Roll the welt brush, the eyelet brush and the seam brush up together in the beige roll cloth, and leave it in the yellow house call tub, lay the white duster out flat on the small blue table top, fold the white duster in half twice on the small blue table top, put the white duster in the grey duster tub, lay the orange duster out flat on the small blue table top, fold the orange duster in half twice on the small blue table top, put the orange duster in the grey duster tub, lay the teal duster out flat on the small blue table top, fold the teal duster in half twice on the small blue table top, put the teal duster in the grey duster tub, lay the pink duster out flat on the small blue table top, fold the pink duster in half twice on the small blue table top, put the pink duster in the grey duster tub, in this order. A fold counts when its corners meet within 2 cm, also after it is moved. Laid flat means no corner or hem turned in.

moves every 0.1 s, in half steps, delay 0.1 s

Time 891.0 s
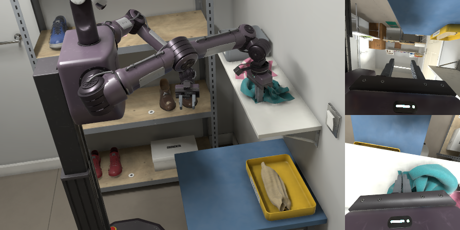C534 R567718586502600501464500593002e494643550 L495749629495522403600501495045e439671701

R493494491500500498500
R493488491500500496500
R493482491
R491480489500500496500
R491478489503498494500
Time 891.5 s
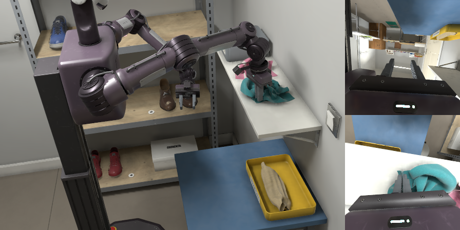C534 R567716585505600501464501593002e495639546 L496749629495522403600501495045e439671701

R492476485503498494500
R490472481502496496500
R490466479503494494500
R490462479503492494500
R488458480505490495500
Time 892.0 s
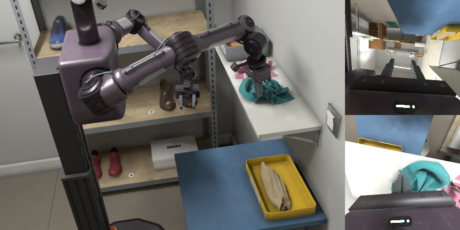C534 R566708581510599504461501592002e496630533 L496749629495522403600501495045e439671701

R488456482505490493500
R488452480503488490500
R486446482503486490500
R484436482505482489500
R482428482506478487500e475460453
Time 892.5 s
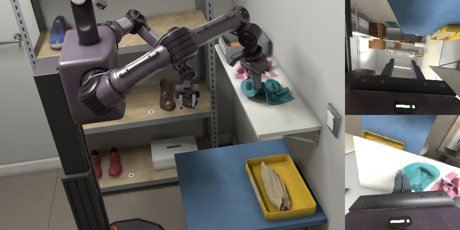C534 R563694577518598509450501587002e492621519 L496749629495522403600501495045e439671701

R476426485506474487500
R471428489504472486500
R467432492503470488500
R462436496501468490500
R454440499501468490500
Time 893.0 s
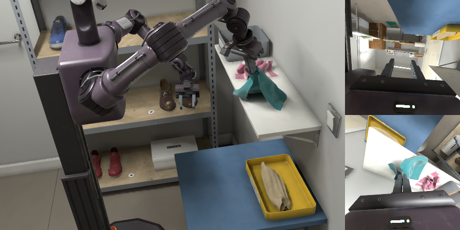C534 R556675574527595519430506571002e484611506 L495749629495522403600501495045e439671701

R448446500501468490500e468476464
R442456497501466492500e468480464
R438470497499466494500
R434490498498466498500
R432508500498466502500
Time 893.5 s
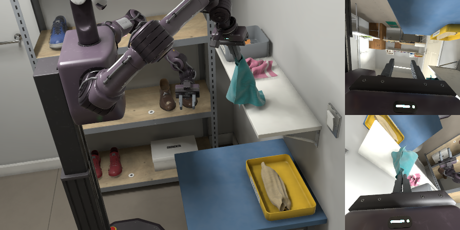C534 R541663575527592527412512545002e475607494 L495749628495522403600501495045e439671701

R425524501496466504500
R421534501493468505500
R425538501495470507500e496506483
R432542500495472507500
R442546497495476505500
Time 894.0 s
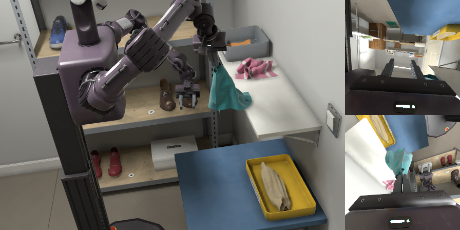C534 R521671576514595529402510516002e474609488 L496749629495522403600501495045e439671701

R454550495497480506500
R462556494497484506500
R464564494497484506500
R466570496497484506500e518520502
R470570494497486506500e520518504
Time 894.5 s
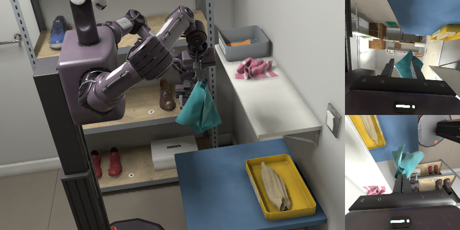C534 R510687575504596528400504498002e477614485 L496749629495523403600501495045e439672701

R472566495497490506500e522520505
R476558495498492504500e519520506
R482542496500492502500e515516506
R490526497500496502500
R495512495500498502500
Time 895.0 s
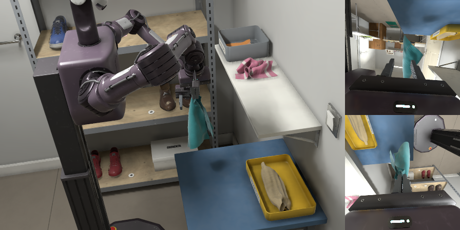C534 R504703575498597526401501489002e482619486 L496749629495522403600501495045e439671701

hold
R496498498
hold
hold
hold
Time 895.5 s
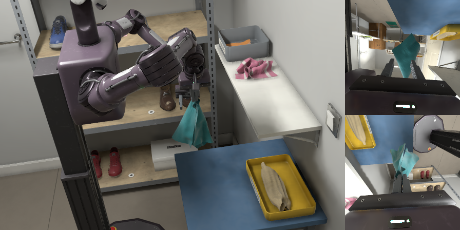C534 R504704575497597526401500488002e482619486 L495749629495522403600501495045e439671701

R500498498
R502498500
hold
hold
R498500498
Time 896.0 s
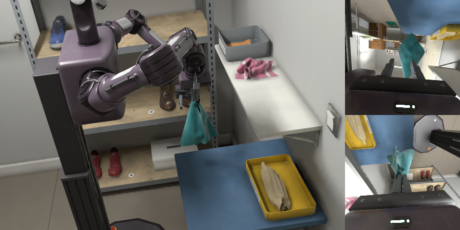C534 R505704575497597526401500488002e482619487 L496749629495522403600501495045e439671701

hold
hold
hold
hold
hold
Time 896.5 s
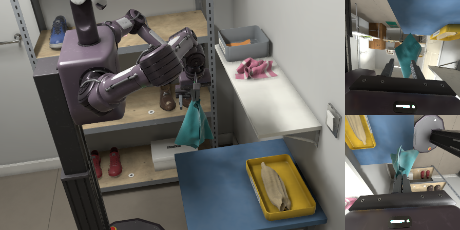C534 R505704575497597526401500488002e482619487 L496749629495522403600501495045e439671701

hold
hold
hold
hold
hold
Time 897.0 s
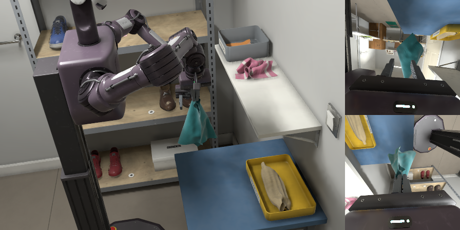C534 R505704575497597526401500488002e482619487 L496749629495522403600501495045e439671701

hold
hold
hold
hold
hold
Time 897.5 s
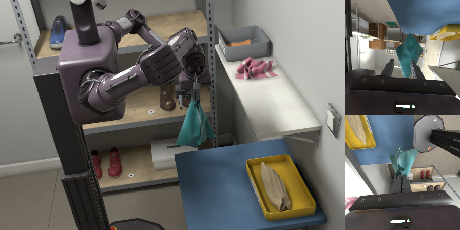C534 R505704575497597526401500488002e482619487 L496749629495522403600501495045e439671701

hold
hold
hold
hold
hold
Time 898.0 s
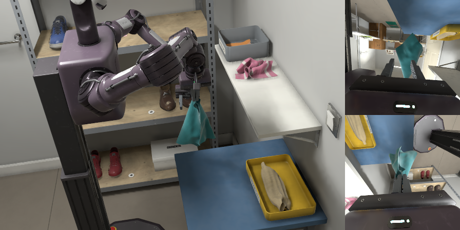C534 R505704575497597526401500488002e482619487 L496749629495522403600501495045e439671701

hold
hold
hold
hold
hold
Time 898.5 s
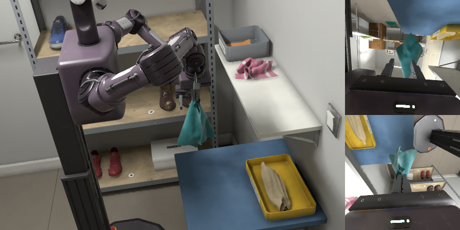C534 R505704575497597526401500488002e482619487 L496749629495522403600501495045e439671701

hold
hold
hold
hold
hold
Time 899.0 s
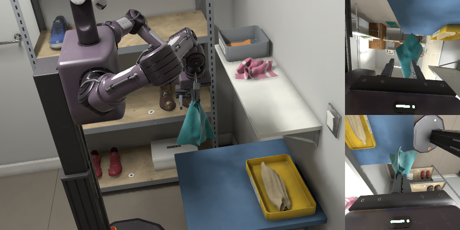C534 R505704575497597526401500488002e482619487 L496749629495522403600501495045e439671701

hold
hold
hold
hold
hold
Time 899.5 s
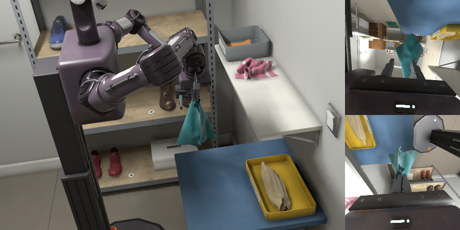C534 R505704575497597526401500488002e482619487 L496749629495522403600501495045e439671701

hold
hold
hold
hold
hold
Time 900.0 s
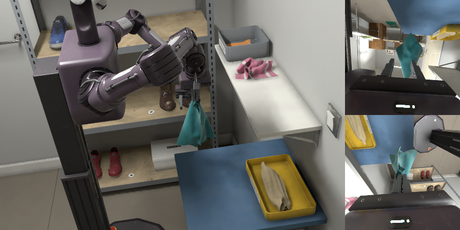C534 R505704575497597526401500488002e482619487 L496749629495522403600501495045e439671701

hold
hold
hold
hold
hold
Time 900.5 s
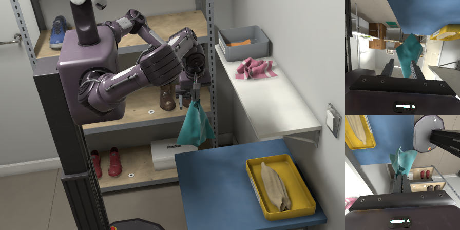C534 R505704575497597526401500488002e482619487 L496749629495522403600501495045e439671701

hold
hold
R498498498500494500500 L498498496
R498498496500484498500
R498498496498472498500 L499500492
R498498496498462500500 L501500490
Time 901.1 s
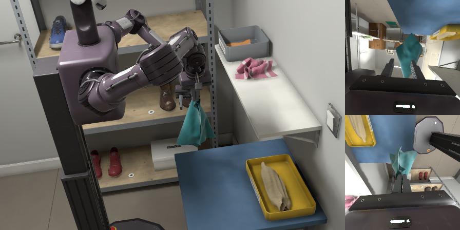C534 R505704575495597525403501476002e482618488 L496749628495522403600501495045e439672701

R497498494498452500500 L501500488
R499498494498444498500e499482526 L502502486500500498497
R499498494498438498500 L502502484
R499496492498436498500 L502500484
R499496492498434498500 L502500482
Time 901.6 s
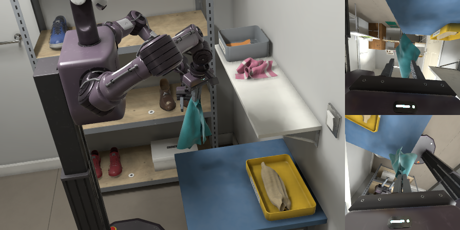C534 R505704574484597517429501430002e482614495 L497750625495522403600500495045e440673700

R497498492498436500500e497474546 L502500482
R497498492498438500500e495474546 L502500484
R497498492500442498500e493478541 L502500484
R497498492500446500500e492480537 L502500482
R499498492500450500500e491482539 L502500482
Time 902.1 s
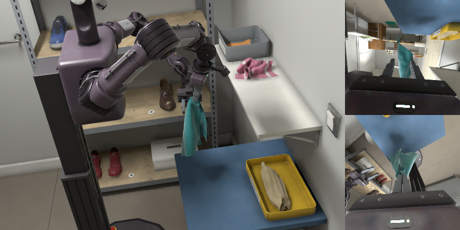C534 R505703572478598505478500402002e480607505 L498750621495522403600500495042e442674700

R499498492500450500500 L502500482
R497498492500448500500 L504498482
R497498492500450500500 L504498482
R497498492500450500500 L502500480
R499498492500450500500 L500500480
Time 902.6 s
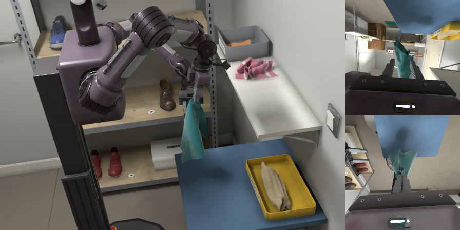C534 R505703571479597494527500404002e476602514 L499750616495522403600500495042e444676698

R499498492500450500500e495492528 L502500480
R499498492500448500500e495494524 L504500480
R499500492500448500500e493494523 L504500480500500500497
R499500490500450500500e493496521 L502498480
R499498492500448500500e498498518 L503498478
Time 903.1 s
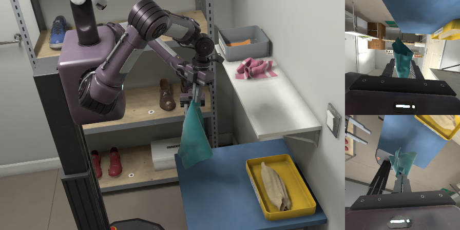C534 R505703569484597484569500427002e474600520 L501751611495522403600500495042e446677697

R499498492500444500500e491494521 L503500476
R499498490498440500500e487492521 L505500476
R497498490498436500500e492496513 L505500476
R497498490498434500500e495496507 L505500474
R499498490498436500500e496496502 L505500474
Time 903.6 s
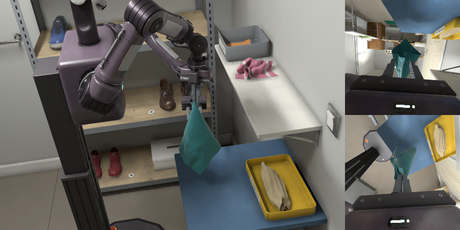C534 R506703567496597477597499478002e471598523 L502751605495522403600500494039e448679695

R499498492500438500500e498498498 L505498474
R499500492500446500500e499498494 L505498478
R497498494500454500500e505502493 L504500482
R497498494498466500500 L502500486
R496500496498480500500 L499498490
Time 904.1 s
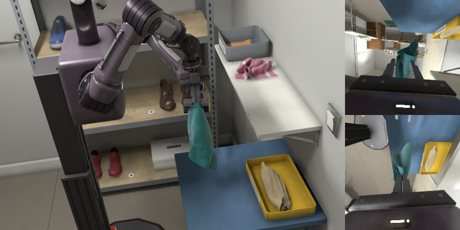C534 R506703566507597476597499525002e471597521 L504751600495522403600500495039e451680693

R498500498500490500500
hold
hold
hold
hold
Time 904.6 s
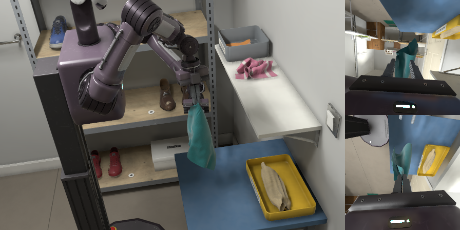C534 R506703566508597477596499529002e470597521 L504751600495522403600500495039e451681693

hold
hold
hold
hold
hold
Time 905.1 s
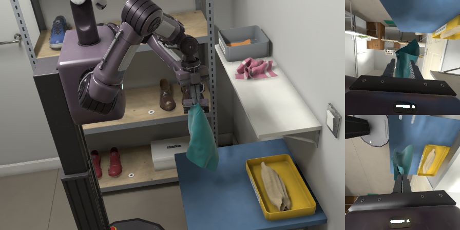C534 R506703566508597477596499529002e470597521 L504751600495522403600500495039e451681693

hold
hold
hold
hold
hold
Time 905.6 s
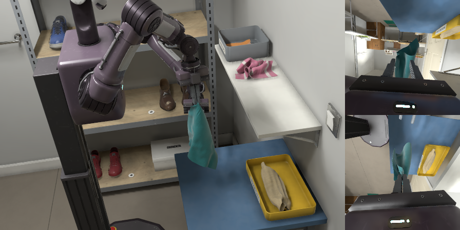C534 R506703566508597477596499529002e470597521 L504751600495522403600500495039e451681693

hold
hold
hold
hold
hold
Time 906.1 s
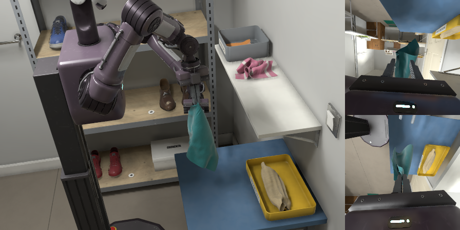C534 R506703566508597477596499529002e470597521 L504751600495522403600500495039e451681693

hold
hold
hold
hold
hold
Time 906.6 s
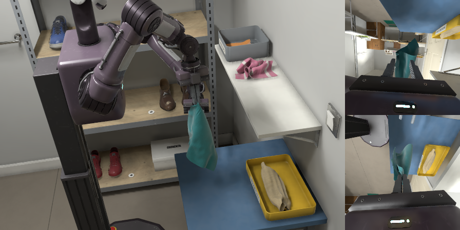C534 R506703566508597477596499529002e470597521 L504751600495522403600500495039e451681693

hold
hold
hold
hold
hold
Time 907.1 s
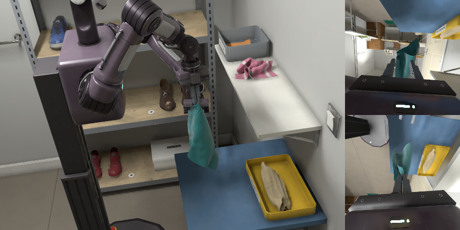C534 R506703566508597477596499529002e470597521 L504751600495522403600500495039e451681693

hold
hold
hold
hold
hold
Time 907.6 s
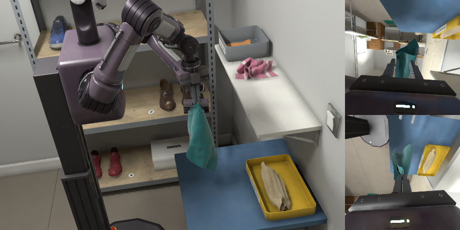C534 R506703566508597477596499529002e470597521 L504751600495522403600500495039e451681693

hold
L493496487500498500497
L489490475498498500500
L480486461496496500500
L476484449496494500500
L475482443496492500500
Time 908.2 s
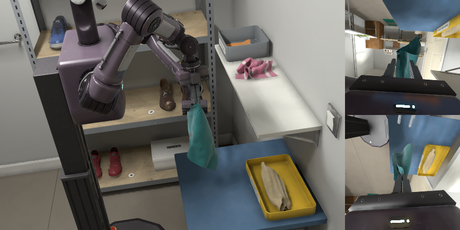C534 R506703566508597477596499529002e470597521 L501749593497520402600500497036e449682694

L477484443496494500500
L482490450496496500500
L489494454498498500497
L493500459
L495502459e522510482
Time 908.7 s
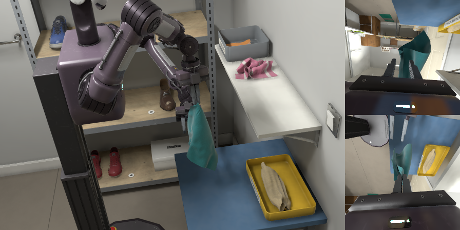C534 R506703566508597477596499529002e470597521 L497747580501517402600500501036e450686691

L497502461
L497502461500500500495
L496504465
L497504471
L498502480
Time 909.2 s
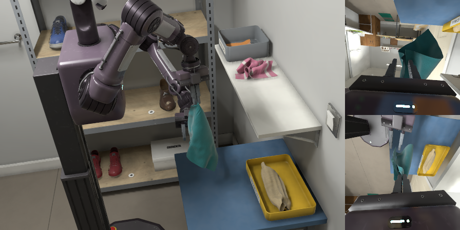C534 R506703566508597477596499529002e470597521 L496748570501517402600500501031e455690687

L500502486
L499500492
hold
hold
hold
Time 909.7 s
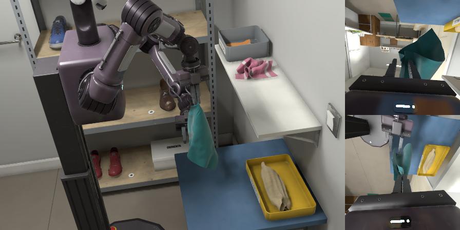C534 R506703566508597477596499529002e470597521 L497748567501517402600500501031e455690686

L498500500500500498483
hold
hold
hold
hold
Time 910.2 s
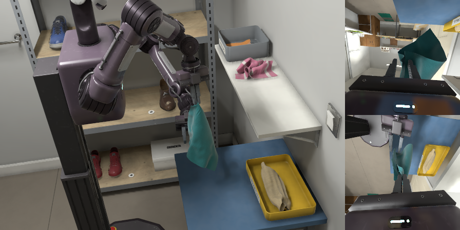C534 R506703566508597477596499529002e470597521 L497748568501517402600499501016e455690686

hold
L498498498500500500486
hold
hold
hold
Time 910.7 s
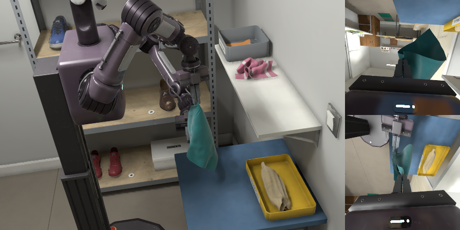C534 R506703566508597477596499529002e470597521 L497748568501517401600500501002e455690686

hold
hold
hold
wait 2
R495500495502508500500 L496498500504500500500
R493502495502518500500 L492496501506500503500
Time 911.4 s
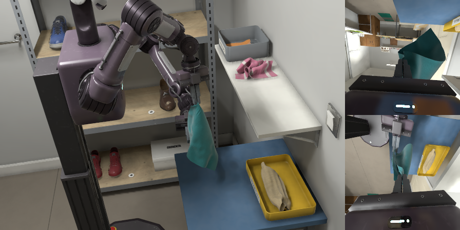C534 R506703566507597477597499526002e470597520 L496748568501518402600500501002e455690686

R489506493504532500500 L489492505510500503500
R485510490504546500500 L487490509514498504500
R481514488504556500500 L485488510516498504500
R479514487506564499500 L481488510518500504500
R480514485506566499500 L480486512518500504500
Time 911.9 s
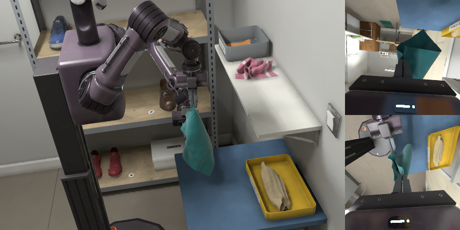C534 R502706564497598480598499481002e476602514 L493746570501531405600503502002e453684690

R480514485506564499500 L480486514518500504500
R479514487504560500500 L482486514518500504500
R479514487502554500500 L482486514518500504500
R479514487502552498500 L482486514518500504500
R479514487502552496500 L480486516517500506500e499470510
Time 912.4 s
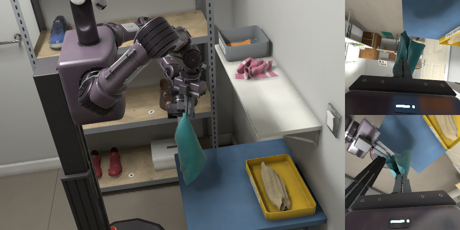C534 R497710560488599488573500432002e481609503 L489742575500546411600507504002e451677694

R479514487502552498500e504518466 L478486518515500506500
R479512487502552498500 L478486519516500504500
R478514485500552496500 L480484520518502504500
R478514485500550496500 L480484520517502506500
R480514485500550498500 L480486518517500506500
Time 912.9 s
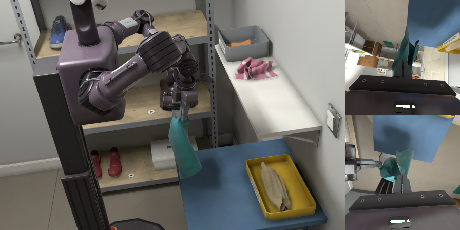C534 R491714557487599496532500405002e482615493 L483738580497560420599511505002e449670697

R480516485500550498500 L480488520519500506500
R479516487500550498500 L482486520519500506500
R481516488500552500500e497516471 L482486518519500506500
R482516486498552502500 L482488516519500506500
R482516486498550502500 L482488516519500508500
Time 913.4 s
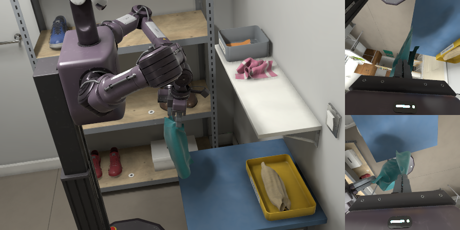C534 R487719553487599502483499401002e481620484 L478735586494573432599515508002e449664698

R482516486496550504500 L482488518519502508500
R480516485495550507500 L484488518521502509500
R480518485495552509500 L484488518521502509500
R480518485493552509500e501518488 L484490516521502509500
R481518488491550509500e503514492 L486490516523502507500
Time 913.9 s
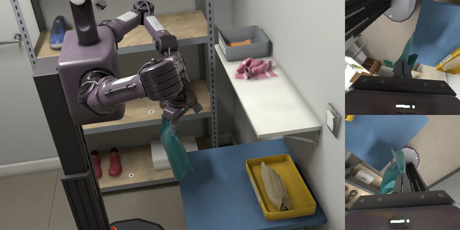C534 R482724550482598504439492421002e482626479 L474732591487584447597521510002e455659695

R483518490491548509500e505518493 L486492516525502507500e537470474
R487520490491550509500e507522493 L488494517527504509500e544468467
R489520491489552511500e509522495 L492496517529506511500e551470458
R489522491484556512500e512520501 L492496517533508512500e557470446
R487524490482556514500e513518506 L490498517535510512500e558468436
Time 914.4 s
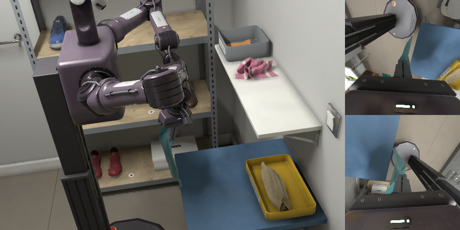C534 R479730547474596504410478462002e483632477 L472731596477593473596527512002e467650684

R489518493484546512500 L492498513529510511500e547464439
R492512497489534509500 L495498511521508509500e530458451
R494506499494518503500 L495498507512504503500
L496498504
hold
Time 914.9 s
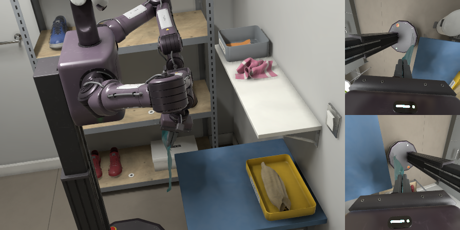C534 R477733546469595503406469489002e485635478 L471730598470595490594531511002e474643674

R498498504500500500500
R500498502
hold
L498500500
L498500502
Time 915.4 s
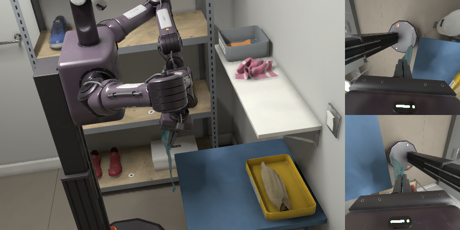C534 R477733546468595503406469488002e485635478 L471730599470595490594531511002e474643674

hold
hold
hold
hold
hold
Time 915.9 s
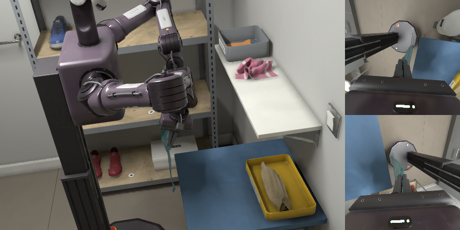C534 R477733546469595503406469488002e485635478 L471730599470595490594531511002e474643675

hold
hold
hold
hold
hold
